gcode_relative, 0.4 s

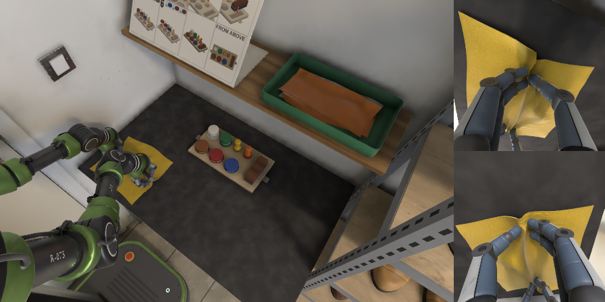R 409 91 18, 0 0 -100, -100 7 0, 10, tips 0 -21 146, 12 5 147, -12 7 148. L 420 262 19, 0 0 -100, 97 23 0, 0, tips 0 7 147, 12 -11 148, -12 -8 148. Base. Camera 210 -426 991, 43 30 -85, 59 -81 1

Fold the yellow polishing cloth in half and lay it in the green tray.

T1 G91 G1 X0.0 Y0.0 Z0.0 A0.0 B0.0 C0.0 S0.0
T1 M100 (thumb) 0.0 14.9 -6.0
T1 M100 (index) 0.0 -9.1 -5.7
T1 M100 (middle) 0.0 -13.8 -5.0
T2 G91 G1 X-0.3 Y0.0 Z0.2
T2 M100 (thumb) 0.0 -12.7 -5.7
T2 M100 (index) 0.0 10.0 -3.5
T2 M100 (middle) 0.0 5.7 -3.2
